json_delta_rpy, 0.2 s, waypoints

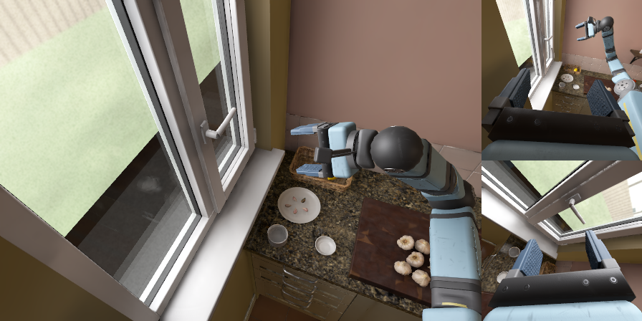R 425 -523 1652, 90 -8 -43, 35 -45 82, 72. L 394 67 1717, 26 -96 -7, -96 -25 -11, 94. Camera 329 -121 2085, 35 -57 -75, -89 -44 -9

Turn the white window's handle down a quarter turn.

{"right": {"position": {"x": 37.4, "y": -31.8, "z": -24.8}, "rotation": {"roll": -4.7, "pitch": -3.6, "yaw": 0.6}, "grip": 0.73}, "left": {"position": {"x": 0.5, "y": -0.2, "z": -0.1}}}
